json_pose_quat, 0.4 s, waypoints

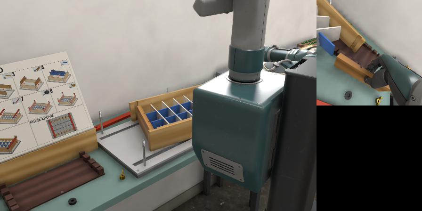R 405 -647 61, -1 0 -100, 99 -17 -1, 11, tips 16 34 125, 22 59 126, 3 60 125, -10 40 66, -22 39 60. Base. Camera -253 630 660, 60 -67 -43, -76 -65 -3
{"arm": {"position": [0.405, -0.647, 0.061], "rotation": [0.003, -0.764, -0.645, 0.004], "gripper": 0.011, "thumb": [0.016, 0.034, 0.125], "index": [0.022, 0.059, 0.126], "middle": [0.003, 0.060, 0.125], "ring": [-0.010, 0.040, 0.066], "little": [-0.022, 0.039, 0.060]}, "base": [0.000, 0.000, 0.000]}

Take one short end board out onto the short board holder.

{"arm": {"position": [0.404, -0.647, 0.053], "rotation": [0.002, -0.764, -0.645, 0.004], "gripper": 0.000, "thumb": [0.017, 0.050, 0.119], "index": [0.021, 0.048, 0.122], "middle": [0.004, 0.056, 0.123], "little": [-0.021, 0.039, 0.060]}}
